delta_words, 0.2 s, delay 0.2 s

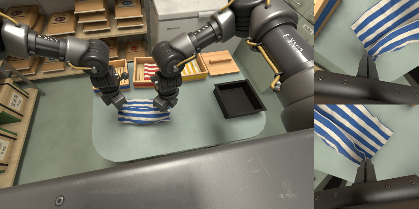R 36 584 307, 0 100 0, 65 0 76, 3. L -176 584 319, 0 100 0, 68 0 -73, 2. Camera 685, 0 87 49, 100 0 0

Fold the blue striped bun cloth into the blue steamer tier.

R right 4 down 14 away 29 cw 2 close 2 L right 4 down 13 away 30 tipaway 0 close 2
